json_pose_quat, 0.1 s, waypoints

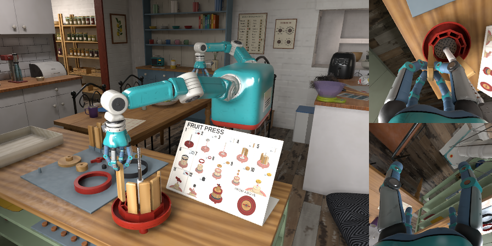R 393 -281 318, 0 0 -100, 0 100 0, 126, tips 0 -73 123, 72 0 123, 0 72 123, -72 0 123. L 178 854 216, 0 1 -100, 36 -93 -1, 15, tips 0 15 122, 13 0 122, 0 -14 122, -14 0 122. Base. Camera -384 1484 632, 43 -85 -31, -89 -45 0
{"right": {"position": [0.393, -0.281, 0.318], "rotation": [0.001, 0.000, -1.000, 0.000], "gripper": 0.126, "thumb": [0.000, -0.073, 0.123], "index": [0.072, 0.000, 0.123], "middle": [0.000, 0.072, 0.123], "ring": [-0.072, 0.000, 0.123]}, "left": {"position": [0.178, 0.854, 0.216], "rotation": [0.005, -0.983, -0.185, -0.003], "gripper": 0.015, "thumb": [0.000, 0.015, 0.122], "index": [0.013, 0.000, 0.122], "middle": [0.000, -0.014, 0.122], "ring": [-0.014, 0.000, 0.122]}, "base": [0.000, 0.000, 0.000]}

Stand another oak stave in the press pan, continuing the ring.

{"left": {"position": [0.172, 0.860, 0.204], "rotation": [0.006, -0.983, -0.182, -0.001], "gripper": 0.000, "thumb": [0.000, 0.001, 0.114], "index": [-0.006, 0.001, 0.110], "middle": [0.000, 0.006, 0.110], "ring": [0.006, 0.001, 0.110]}, "base": [-0.001, 0.000, 0.000]}
